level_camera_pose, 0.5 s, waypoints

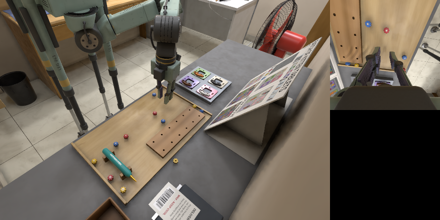R 13 452 506, 0 100 0, -84 0 54, 24. Base. Camera 520, 2 72 69, 100 -3 0
R503613377500600500416500554024 B500500500

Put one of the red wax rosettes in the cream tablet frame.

R495616365500600500414500551024 B499500500
